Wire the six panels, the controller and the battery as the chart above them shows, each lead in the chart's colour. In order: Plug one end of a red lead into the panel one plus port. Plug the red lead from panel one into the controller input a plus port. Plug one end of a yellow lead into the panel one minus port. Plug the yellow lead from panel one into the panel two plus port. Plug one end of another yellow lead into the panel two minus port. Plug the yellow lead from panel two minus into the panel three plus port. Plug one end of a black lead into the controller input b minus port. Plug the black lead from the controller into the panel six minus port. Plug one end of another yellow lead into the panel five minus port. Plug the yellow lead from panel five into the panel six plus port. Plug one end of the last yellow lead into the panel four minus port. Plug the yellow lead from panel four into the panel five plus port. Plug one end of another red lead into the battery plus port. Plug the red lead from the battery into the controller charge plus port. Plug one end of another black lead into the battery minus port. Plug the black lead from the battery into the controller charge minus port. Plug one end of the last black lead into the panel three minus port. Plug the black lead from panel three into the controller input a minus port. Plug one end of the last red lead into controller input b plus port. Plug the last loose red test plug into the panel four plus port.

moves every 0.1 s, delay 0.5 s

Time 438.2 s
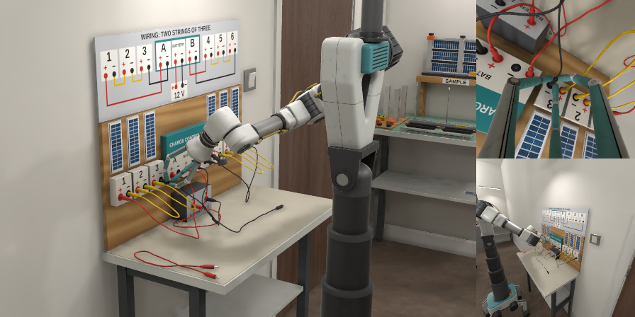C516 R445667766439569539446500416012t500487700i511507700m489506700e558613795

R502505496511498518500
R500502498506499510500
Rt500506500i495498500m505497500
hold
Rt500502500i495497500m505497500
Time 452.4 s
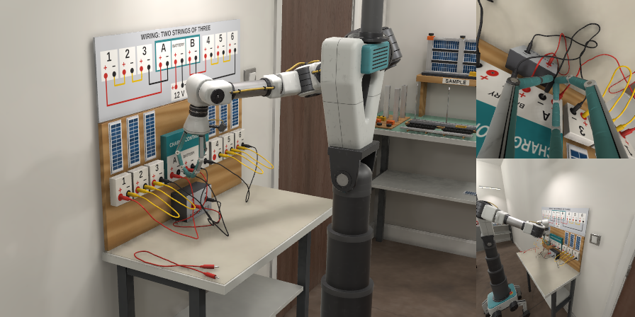C516 R461667784489599507449500414003t500487699i503502698m494505699e557593805

R495503501
R495501501
R495499501
R496499501
R497499501501500501500
R497500501502500502500
hold
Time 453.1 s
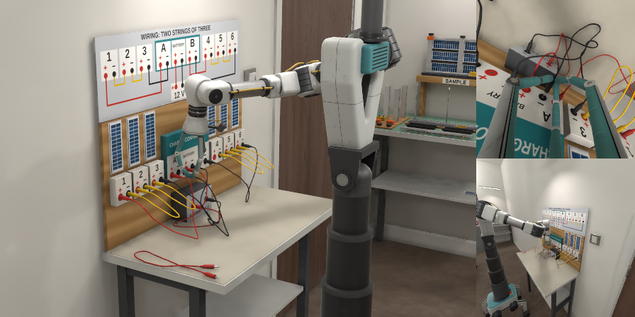C516 R460668784490599506450500414003t500487699i503502698m494505699e556593805

R500499500501500502500
R500499499
hold
hold
R499496499502500504500t500513495i486491493m515490493
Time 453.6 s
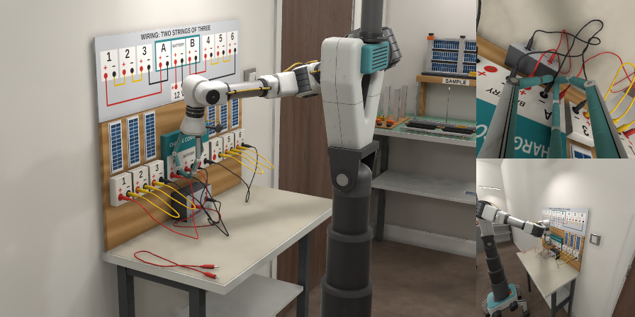C516 R458668785489599506450500414003t500487699i503502698m494505699e555593804

R499495499505500507500t500517494i481488490m520487490
R499494500506500510500t500518494i480488490m520487490
R498494500506500510500t500517494m520487490
R497495501505500507500
R496496500503500505500t500513495i484491492m515489492
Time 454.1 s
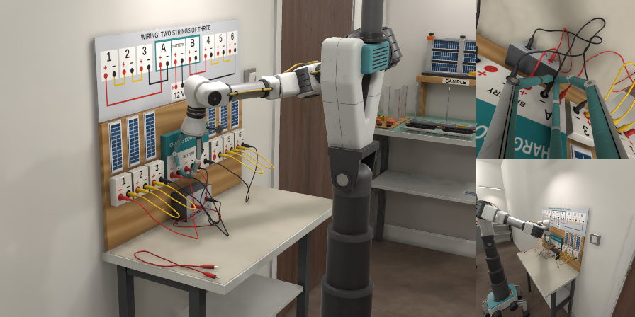C516 R458669785487599507450500414003t500487699i503502698m494505699e556594805

R499497499t500507498i491495496m508493496
R501498498t500505499i494496498m505495498
R502498497502500502500t500504499i497498498m503497498
R502499497503500504500t500502500i503501500m498500500
R504500497505500509500t500500501i506504501m495501501
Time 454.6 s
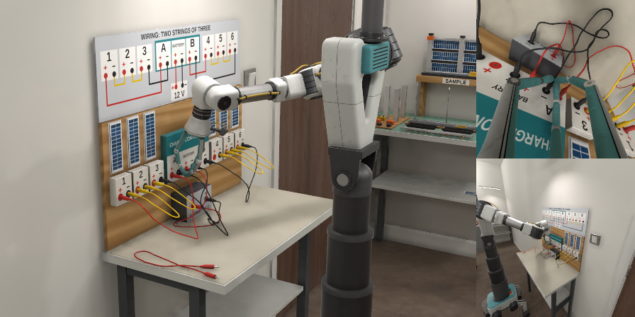C516 R457667786477596514450500414001t500489698i503502698m496504698e560595806

R505501497508500514500i506504501m495501501
R507503496513500522500i506503501
R508505496517500528500i503501500
R508507494520500533500i501500500e546531494
R508507494521500535500
